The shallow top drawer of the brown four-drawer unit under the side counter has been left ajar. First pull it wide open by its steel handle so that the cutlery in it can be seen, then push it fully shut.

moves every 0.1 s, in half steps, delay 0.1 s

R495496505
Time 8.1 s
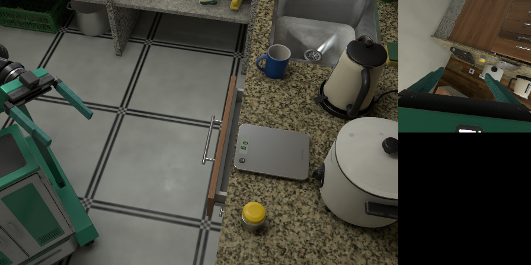C554 R425707398575531441551529581128e315616420

R507502511502500500500
R519508518506502499495e511506528
R538516530512506497500e520512549
R556524550516508496500e532518564
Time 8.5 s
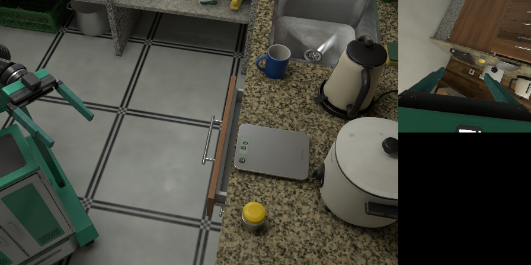C554 R429710398574533441553525581123e316617426

R480490503492496502500e502494475
R452480467487494505500e491484438
Re496488451
hold
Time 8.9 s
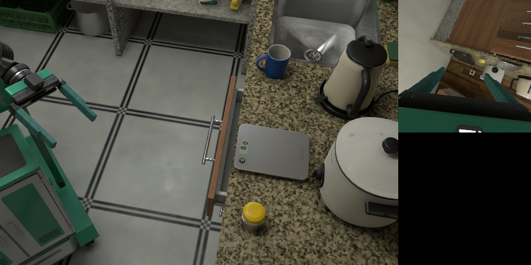C554 R427709398574533441552527581123e315616422

hold
R500502498502502501497
R503506487507506504494
R511510468514512507500e529492452
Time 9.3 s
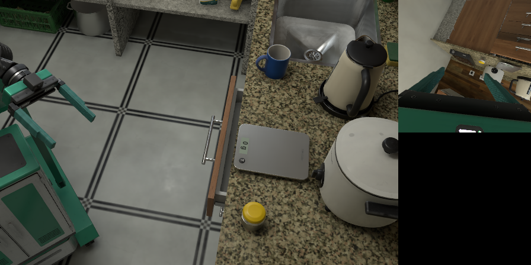C554 R427710397573535441553526581123e316616421

R512516450517516512500e533492440
R515518443522520513493e528494439
R517518442526522514485
R519510444526524514500
